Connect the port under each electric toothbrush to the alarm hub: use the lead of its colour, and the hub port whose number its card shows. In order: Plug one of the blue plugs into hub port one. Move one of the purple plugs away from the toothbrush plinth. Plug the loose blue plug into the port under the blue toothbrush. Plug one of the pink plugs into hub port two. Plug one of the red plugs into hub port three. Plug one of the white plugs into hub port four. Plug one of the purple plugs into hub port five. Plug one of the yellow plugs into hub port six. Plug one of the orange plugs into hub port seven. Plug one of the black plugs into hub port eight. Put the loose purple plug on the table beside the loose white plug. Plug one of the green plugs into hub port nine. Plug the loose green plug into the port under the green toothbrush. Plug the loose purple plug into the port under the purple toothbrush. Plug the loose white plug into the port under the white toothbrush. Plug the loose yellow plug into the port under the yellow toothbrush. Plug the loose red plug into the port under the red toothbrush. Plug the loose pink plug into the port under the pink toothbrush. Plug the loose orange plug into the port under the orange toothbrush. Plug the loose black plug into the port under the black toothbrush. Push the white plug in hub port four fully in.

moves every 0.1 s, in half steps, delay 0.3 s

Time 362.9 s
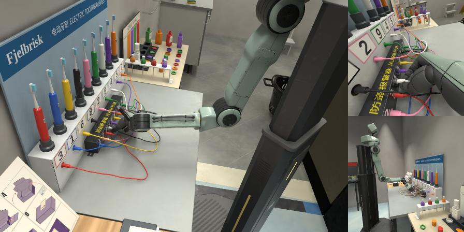C537 R451705482430571510531518593000t519543648i522568650m508553577r487550570e569648455

R482498500490508502500r500501499
R482498500494506501500
hold
R486498501
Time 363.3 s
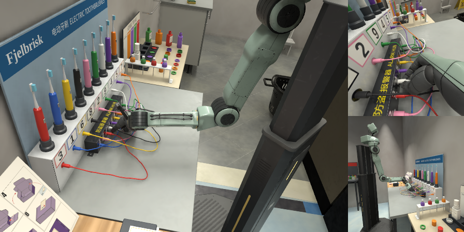C537 R450705482430571510537523590000t516545648i522569650m508554576r487551568e566647455

hold
hold
R494498499t510539480i509457476m500499501r500500501
R498498499t507520492i504476489m500498505r500498505
R498500500t505497500i500499498m500497507r500497508
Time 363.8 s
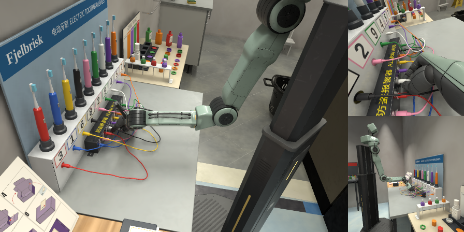C537 R450705482431571510539525589000t515547647i521570650m508555576r487552567e565647455

Rt504489502i499508500m500499510r500499507
Rt505488501i499509500r500499508
Rt503490501i499508500m499501505r500499507
Rt501497500i500502500m499500503r500499504
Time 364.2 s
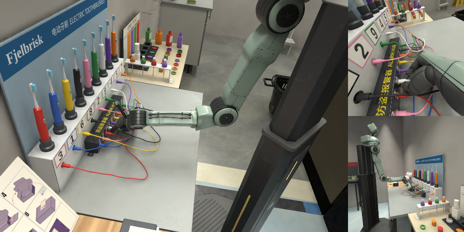C537 R450705482430571510538525589001t518542648i521572650m508552584r487549575e565647455

Rm500500502
R500500500t500501500r500500499
hold
hold
R502496500
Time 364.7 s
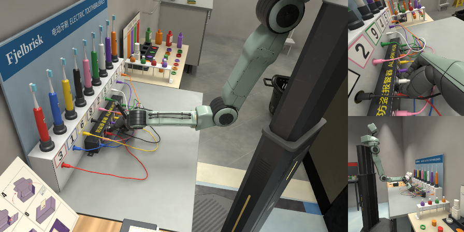C537 R450705482430571510538525589012t520534648i521578650m508552590r487548580e565647455

R506492499
R510486498
R514478499
R516466498502498500500
R518460498504496499500
R520452497504494501500
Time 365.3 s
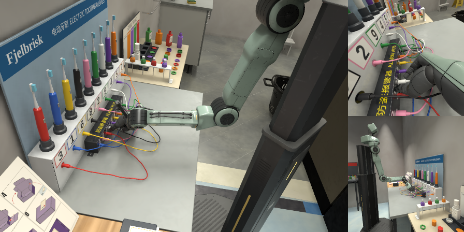C537 R451703482430571510538525589012t520535648i521578650m508552590r487548580e567648455

R520446499506494501500
R522442499508494498500
R524442496508492498500
R534446496507490496500
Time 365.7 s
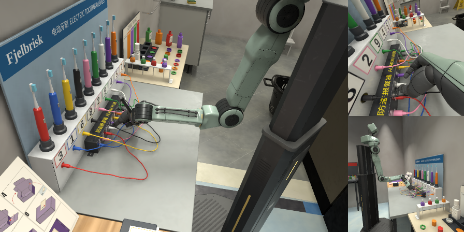C537 R455694481430571510536523590012t520535648i521578650m508552590r487548580e572649455

R544448496509488494500t499497500i499502500
R558448492510486489500t499494500i499506500
R568450490509486487500t500491500i499509500
R572452491509484487500t500490500i499510500
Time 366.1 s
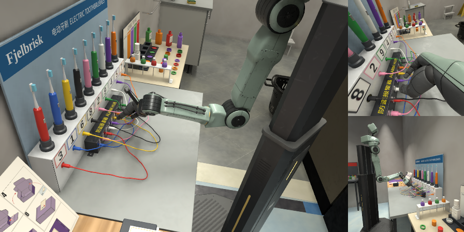C537 R461681481431572509530517594012t520535648i521578650m508552590r487548580e579649456

R572454491509484487500t500489500i499511500
R568458490509486487500t500491500i500508500
R557464490508488490500i500505500
R540476495506492492500
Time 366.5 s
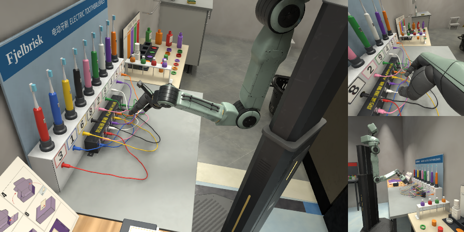C537 R476670479436577507520508598025t519526649i520587650m508552590r487548580e591650457

R524484496505496495500
R512494499
hold
hold
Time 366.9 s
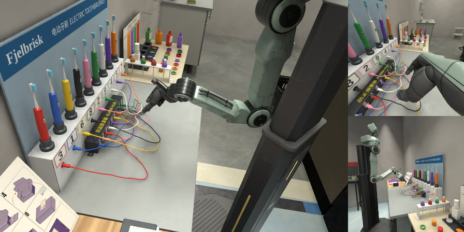C537 R489662477442581506512501599038t519517649i519595650m508552590r487548580e600649459

hold
hold
hold
hold
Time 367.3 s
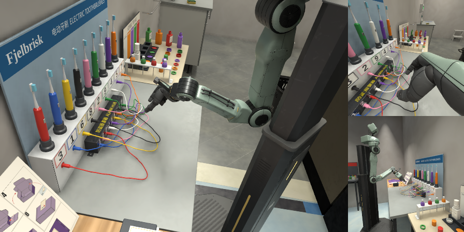C537 R490661477443582507511500599038t519517649i519595650m508552590r487548580e601649460

hold
hold
hold
hold
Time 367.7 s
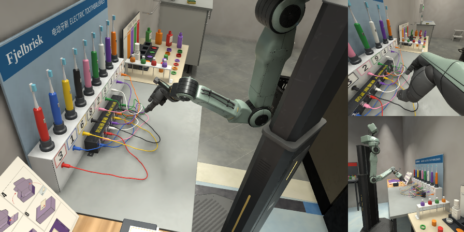C537 R490661477443582507512500599038t519517649i519595650m508552590r487548580e601649460

hold
hold
hold
hold
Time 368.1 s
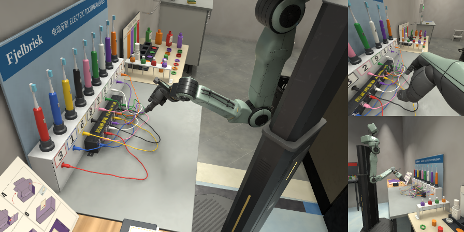C537 R490661477443582507512500599038t519517649i519595650m508552590r487548580e601649460

done
